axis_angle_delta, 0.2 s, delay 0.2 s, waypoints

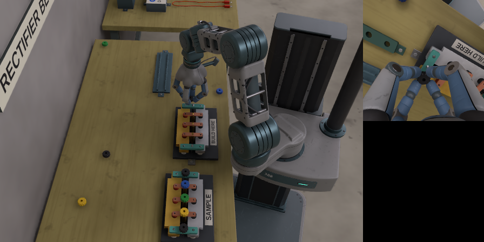R -52 -350 87, 0 -1 -100, 100 -2 0, 21, tips 0 -19 157, 20 0 157, 0 21 157, -20 0 157. Base. Camera 960 -83 1122, -64 -19 -75, -30 96 1

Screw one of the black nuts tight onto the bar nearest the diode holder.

position: 0.1 1.3 -0.6; rotation: 0.59 0.18 0.78 0.7; gripper: 0.7; thumb: 0.0 1.0 -0.4; index: -1.4 0.0 -0.6; middle: 0.0 -1.5 -0.7; ring: 1.5 0.0 -0.7
base: 0.0 0.0 0.0
